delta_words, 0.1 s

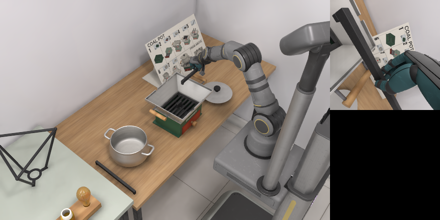R 160 1160 1409, 23 93 30, -78 -1 63, 7, tips 13 29 104, 18 48 105, 3 49 105. Base. Camera 1396, 0 72 69, 100 0 0

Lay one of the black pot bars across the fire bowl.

R up 1 tipaway 0 close 7t501514495i499490496m500494498 B494515500
